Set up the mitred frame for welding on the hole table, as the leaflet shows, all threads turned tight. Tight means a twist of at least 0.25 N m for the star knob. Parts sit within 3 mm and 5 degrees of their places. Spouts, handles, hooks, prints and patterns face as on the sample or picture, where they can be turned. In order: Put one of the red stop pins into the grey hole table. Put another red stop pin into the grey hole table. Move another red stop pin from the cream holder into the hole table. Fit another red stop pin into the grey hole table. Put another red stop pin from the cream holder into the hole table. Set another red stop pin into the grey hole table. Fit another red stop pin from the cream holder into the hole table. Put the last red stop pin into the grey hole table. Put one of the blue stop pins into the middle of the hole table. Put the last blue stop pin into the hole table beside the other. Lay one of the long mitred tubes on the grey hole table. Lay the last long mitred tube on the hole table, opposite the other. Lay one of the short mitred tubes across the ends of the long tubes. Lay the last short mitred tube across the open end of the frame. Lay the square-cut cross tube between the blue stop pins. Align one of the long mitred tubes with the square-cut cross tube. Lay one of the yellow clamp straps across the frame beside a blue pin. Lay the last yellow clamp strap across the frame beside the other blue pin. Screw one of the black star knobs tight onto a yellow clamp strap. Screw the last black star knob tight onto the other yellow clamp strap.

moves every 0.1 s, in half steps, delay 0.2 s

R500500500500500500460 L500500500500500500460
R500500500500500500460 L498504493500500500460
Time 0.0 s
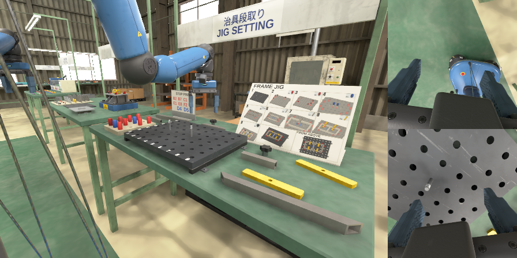C517 R510542441500600500600500509094e462497378 L296523469500600500600500508094e321486396

R500498500500500500460 L498508484500502500460
L497520466500506500460
L491534446500508500466
R499500499500500500460 L489546428500510500500
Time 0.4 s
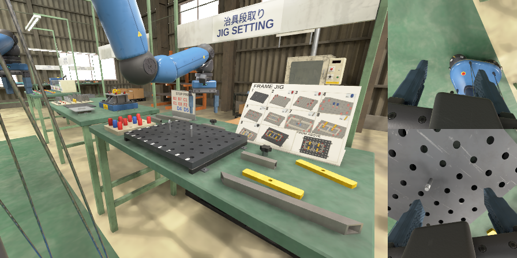C517 R510542441500600500600500509090e462497378 L296524467500600500600500507067e321487395

R499500499500500500474 L487554415500514500500
L486558411500514500500
L486558408500514500500
L487554415500514500500
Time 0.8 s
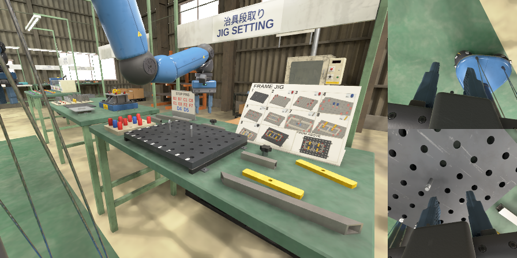C517 R510542441500600500600500509042e462497378 L293535450500600500600500498040e324494381

L489548425500512500500
L492536445499508501500
L495524465499504501500
L495512482500502500500
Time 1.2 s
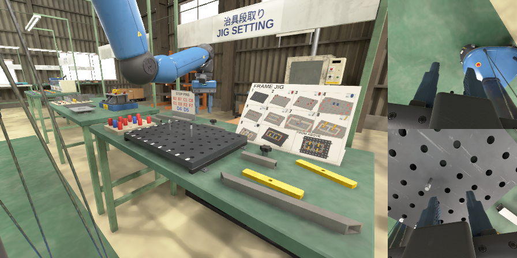C517 R510542441500600500600500509042e462497378 L291546433500600500599500489040e328499365

hold
L500500500
hold
hold
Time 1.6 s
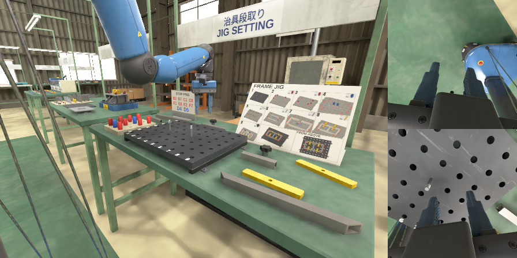C517 R510542441500600500600500509042e462497378 L290548429500600500599500487040e330500361

B501500497
B504499489
B507498478
L501500501 B510497468
R503502503 B514495458
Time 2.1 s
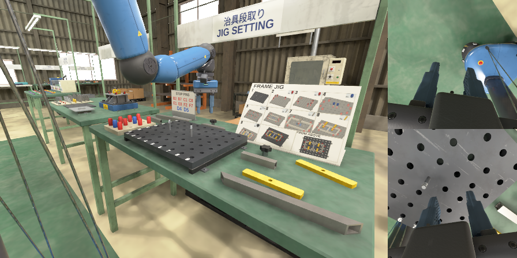C517 R512541439500600500600500506042e463497378 L292548432500600501599500485040e331500362

B517494449
B520494441
B521493435
B523492429
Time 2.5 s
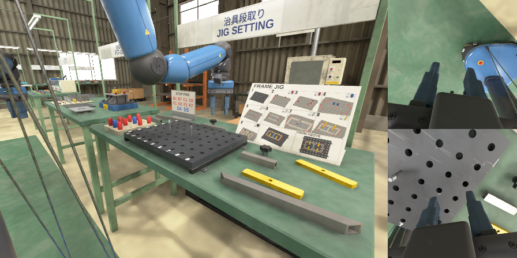C517 R528542429500600500600500493042e470497375 L309548452500600500596500472040e336500376

B524491425
B525491423
B525491422
B524492423
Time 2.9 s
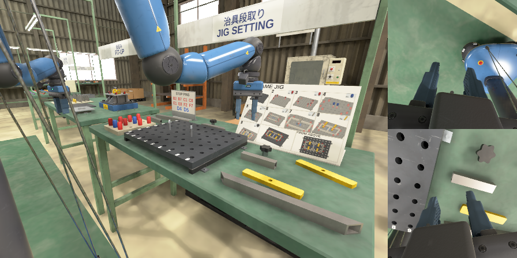C517 R549542407500600500596500471042e480497368 L341549478500600500587500451040e350500397

B524492424
B523492429
B522492433
B519493440
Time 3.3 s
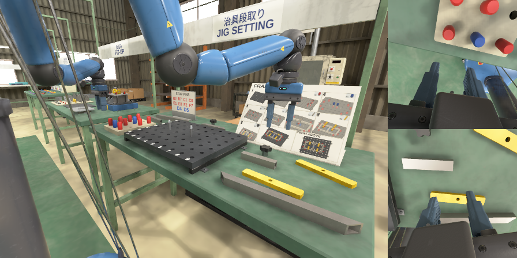C517 R566542380500600500586500449042e489497357 L380549498500600500573500432040e370500416

B517495448
B514496457
B511497466
B508498476
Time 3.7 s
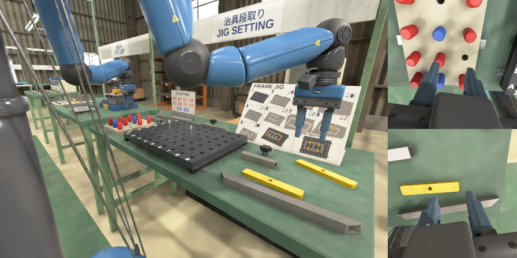C517 R574542357500600500576500435042e495497348 L412548506500600500560500420040e389500428

B504499487
hold
hold
hold
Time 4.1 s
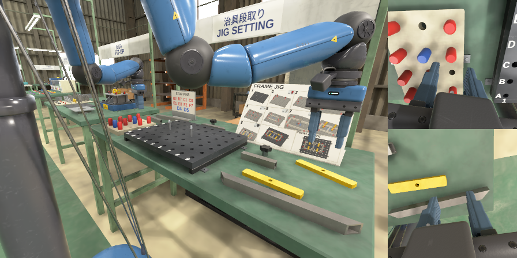C517 R576542349500600500572500430042e497497344 L423549507500600500555500417040e397500432

hold
hold
hold
E506500
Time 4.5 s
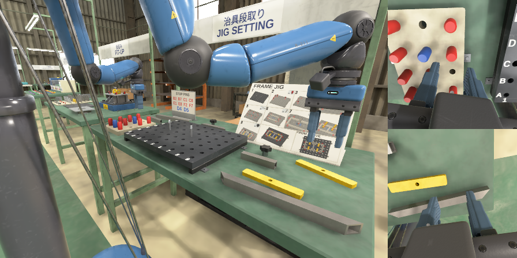C517 R575542349500600500572500430042e497497344 L422548507500600500555500417040e397500432

E528500
E560500
E593500
E617500
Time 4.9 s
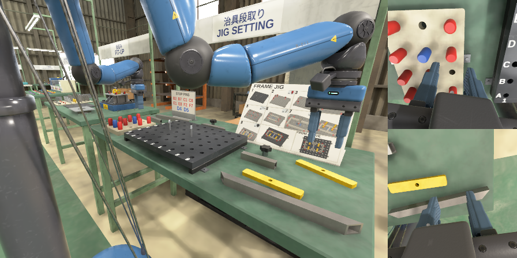C517 R575542349500600500572500430042e497497344 L422548507500600500555500417040e397500432

E626500
E620500
E597500
E563500
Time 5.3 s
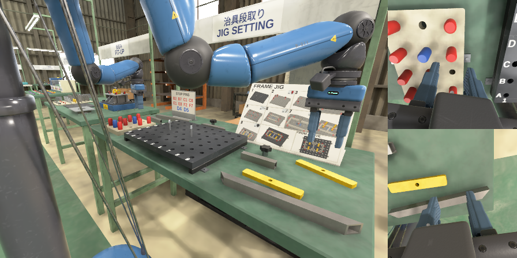C517 R575542349500600500572500430042e497497344 L422548507500600500555500417040e397500432

hold
hold
hold
hold
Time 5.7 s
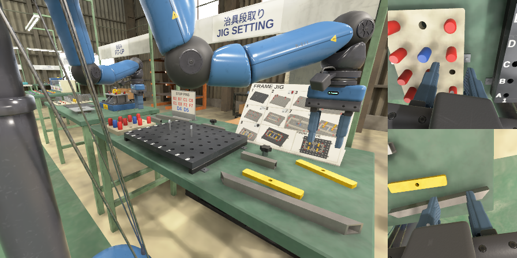C517 R575542349500600500572500430042e497497344 L422548507500600500555500417040e397500432

hold
hold
L497514500
L494532500
L494558500
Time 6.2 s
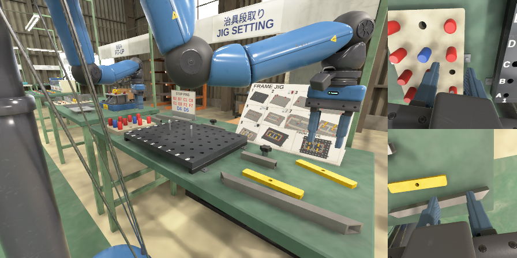C517 R575542349500600500572500430042e497497344 L422549507500600500555500417040e397500432

L496576499
L499572499
L500556500500498500500
L500542500
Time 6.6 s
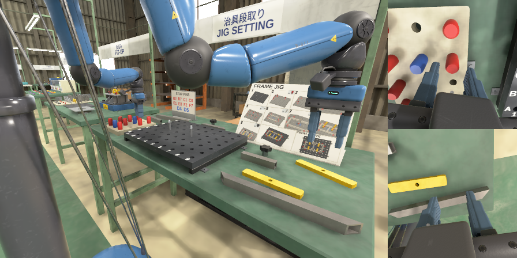C517 R575542349500600500572500430042e497497344 L421562507500600500555500417040e397500431

L499530499
L500514500
hold
hold
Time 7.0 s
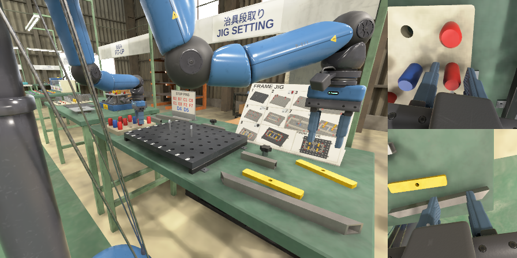C517 R575542349500600500572500430042e497497344 L421571507500600500556500417040e397500432

hold
L499500499500500500460
hold
hold
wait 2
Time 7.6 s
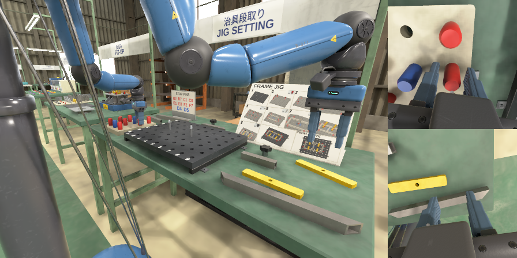C517 R575542349500600500572500430042e497497344 L421571507500600500556500417036e397500432

hold
L500492500
L500478500
L503458497
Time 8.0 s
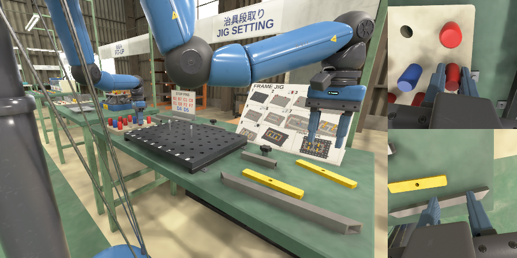C517 R575542349500600500572500430042e497497344 L421571507500600500556500417023e397500432

L505440491
L520440470
L543452439
L559470413
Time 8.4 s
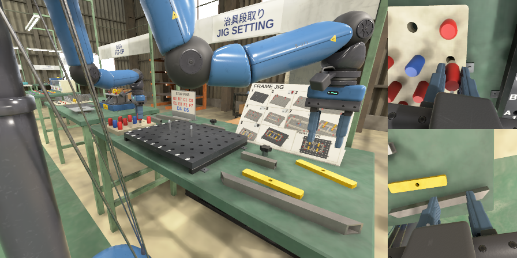C517 R575542349500600500572500430042e497497344 L422561505500600500556500417023e396501430

L567486402500502500500
L563500406
L555508420
L541514442
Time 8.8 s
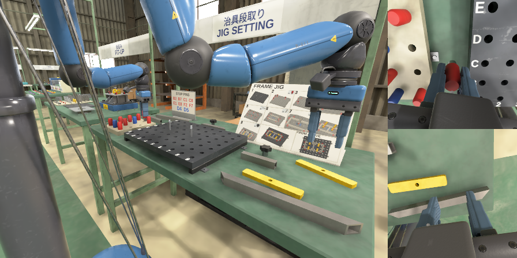C517 R575542349500600500572500430042e497497344 L435556487500600501556501417023e394502420

L523518467
L509516487
L503508494
hold
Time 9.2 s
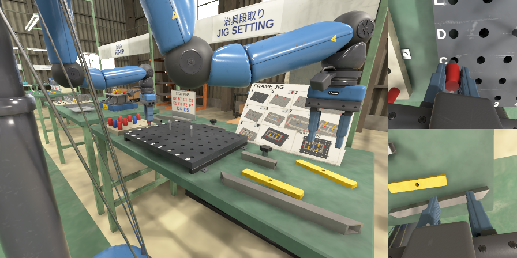C517 R575542349500600500572500430042e497497344 L443559476500600500556500417023e391502415

hold
hold
L500502500
L500508500
L500512500
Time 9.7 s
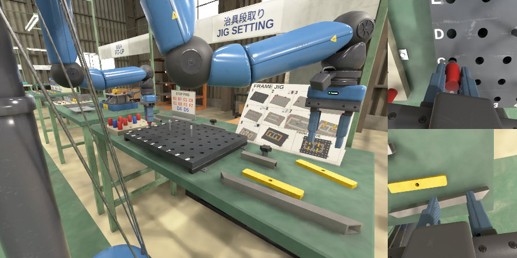C517 R575542349500600500572500430042e497497344 L443560475500600500556500417023e390502415

L500514500
L500518500
L500520500
L500518500
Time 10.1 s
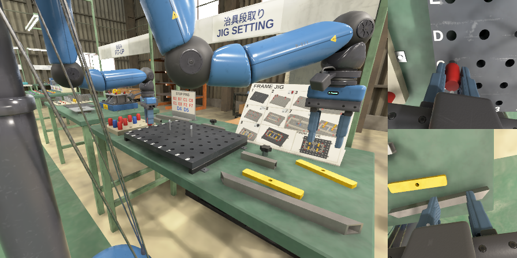C517 R575542349500600500572500430042e497497344 L443563475500600500556500417023e390502415

L500514500
L500508500
hold
hold
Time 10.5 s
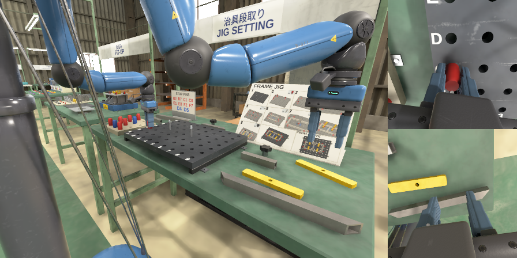C517 R575542349500600500572500430042e497497344 L443567475500600500556500417023e391502415

L500498500
hold
hold
hold
L500500500500500500517
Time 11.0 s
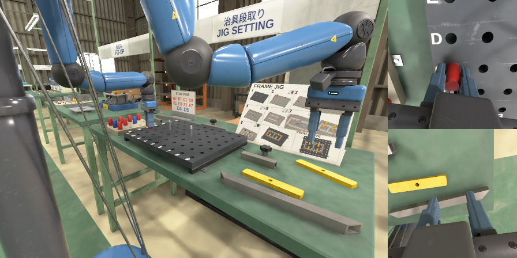C517 R575542349500600500572500430042e497497344 L443567475500600500556500417023e391502415

hold
hold
hold
hold
hold
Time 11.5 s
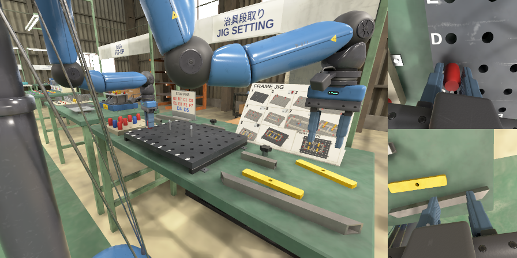C517 R575542349500600500572500430042e497497344 L443567475500600500556500417036e391502416

L499494499
L499484499
L499470501
L497456506
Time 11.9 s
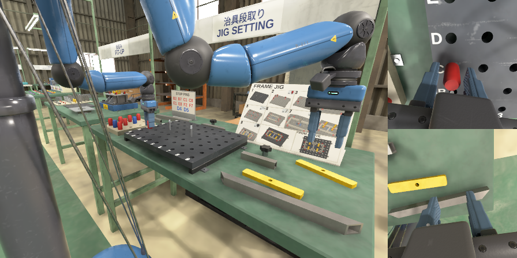C517 R575542349500600500572500430042e497497344 L443566475500600500556500417040e391502415

L492450523
L485460554
L479474584
L475486603
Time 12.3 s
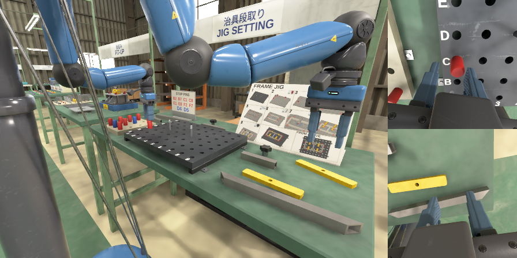C517 R575542349500600500572500430042e497497344 L442556479500600500555500417040e391502416

L473496611
L470506614
L472520603
L477540580501498501500
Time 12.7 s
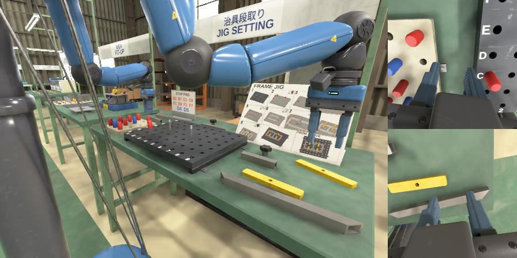C517 R575542349500600500572500430042e497497344 L436554502500600500556500417040e399501429

L485554554
L492556526
L499550507
L501540499
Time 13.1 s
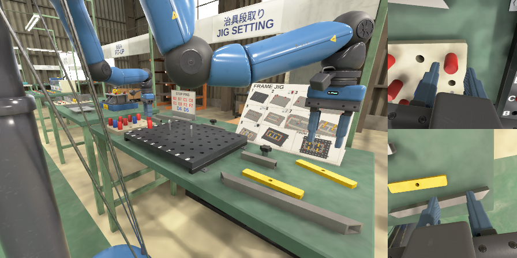C517 R575542349500600500572500430042e497497344 L432563518500600499556500417040e402497443

L501526499
hold
L500502500
hold
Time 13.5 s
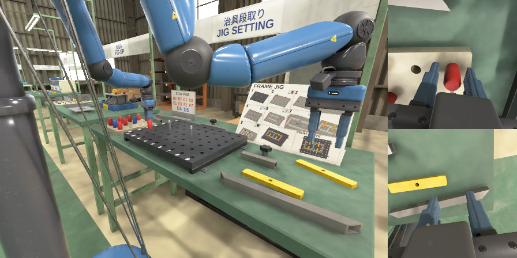C517 R575542349500600500572500430042e497497344 L432571518500600500556500417040e403497445

hold
L499500499500500500460
hold
L500498500
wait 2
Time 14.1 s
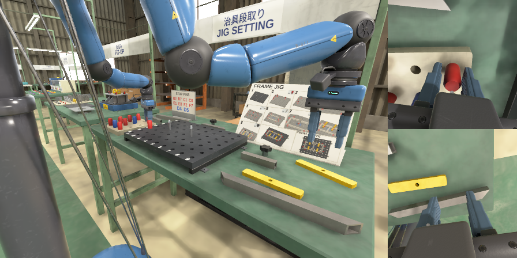C517 R575542349500600500572500430042e497497344 L432571518500600500556500417026e403497445

hold
L500494500
L500480500
L501462499
L505446494
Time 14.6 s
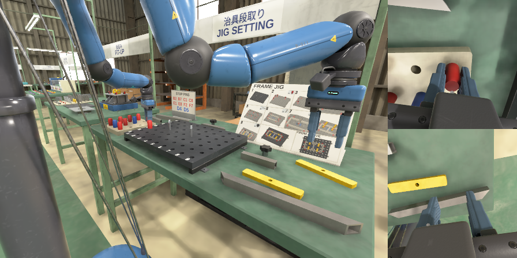C517 R575542349500600500572500430042e497497344 L432570518500600500556500417023e403497445

L521440481
L551448457
L576464437
L588484423
